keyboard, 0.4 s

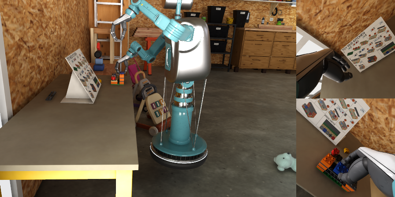R -183 418 1924, 1 100 -2, -100 1 -8, 26, tips 15 26 124, 21 67 125, 4 67 125. L -161 126 1491, 0 100 0, 98 0 19, 14, tips 15 -32 125, 21 -61 126, 4 -62 126. Base. Camera 1223, 1 31 95, 100 -5 0

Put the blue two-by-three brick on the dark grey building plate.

R> f3 x15 L> x1
